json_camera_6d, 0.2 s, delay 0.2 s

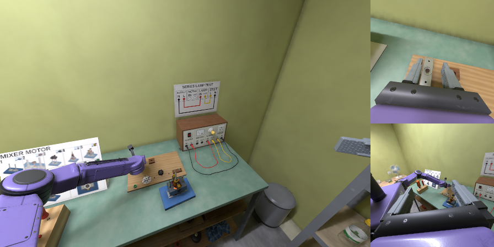R 265 63 185, -91 -14 39, 41 -46 79, 94. L -305 228 823, -30 12 95, 93 -18 32, 48. Base. Camera 1511, 0 -87 -50
{"right": {"position": [0.265, 0.063, 0.185], "rotation": [-0.067, -0.876, -0.478, 0.412, -0.460, 0.786], "gripper": 0.094}, "left": {"position": [-0.305, 0.228, 0.823], "rotation": [-0.209, -0.976, 0.060, 0.931, -0.179, 0.318], "gripper": 0.048}, "base": [0.000, 0.000, 0.000]}

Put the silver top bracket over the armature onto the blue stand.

{"right": {"position": [0.265, 0.063, 0.185], "rotation": [-0.066, -0.876, -0.478, 0.411, -0.460, 0.787], "gripper": 0.094}, "left": {"position": [-0.317, 0.239, 0.841], "rotation": [-0.207, -0.977, 0.055, 0.933, -0.180, 0.313], "gripper": 0.048}, "base": [0.000, 0.000, 0.000]}
